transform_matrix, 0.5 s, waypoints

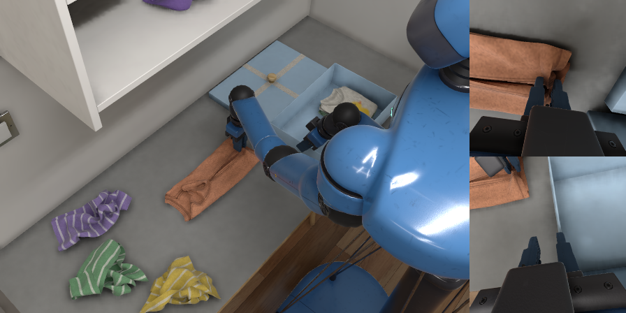R 376 -151 136, 46 0 -89, 0 -100 0, 28. L 578 -85 26, 0 1 -100, 0 -100 -1, 15. Base. Camera -78 750 1333, 39 -48 -79, -77 -64 1
right matrix: 0.886 -0.001 0.464 0.376 0.000 -1.000 -0.002 -0.151 0.464 0.002 -0.886 0.136; gripper: 0.028
left matrix: 1.000 -0.002 0.000 0.578 -0.002 -1.000 0.007 -0.085 0.000 -0.007 -1.000 0.026; gripper: 0.015
base: 0.000 0.000 0.000

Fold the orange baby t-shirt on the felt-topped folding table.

left matrix: 1.000 -0.002 0.002 0.578 -0.002 -0.999 0.040 -0.092 0.002 -0.040 -0.999 0.034; gripper: 0.047
